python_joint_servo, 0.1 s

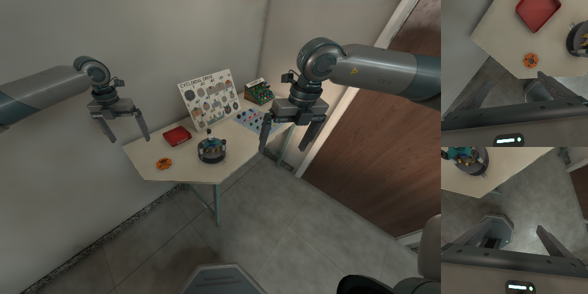R joints 105 50 -86 126 -73 97 -103, 463 -230 1010, 0 0 -100, 0 -100 0, 128. L joints 93 51 -84 97 93 -98 46, 615 338 952, 0 0 -100, 0 -100 0, 128. Torso joints 624. Base. Camera 130 -3 1353, 71 -5 -70, -7 -100 0
right.servo_j([1.832, 0.880, -1.501, 2.196, -1.276, 1.690, -1.801])
right.gripper.move(0.128)
left.servo_j([1.628, 0.898, -1.462, 1.699, 1.625, -1.718, 0.807])
left.gripper.move(0.128)
torso.move(0.624)
base.move(0.000, 0.000, 0.000)

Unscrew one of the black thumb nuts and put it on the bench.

right.servo_j([1.828, 0.878, -1.503, 2.186, -1.279, 1.690, -1.808])
left.servo_j([1.626, 0.891, -1.464, 1.688, 1.624, -1.718, 0.801])
base.move(0.031, -0.011, 0.000)
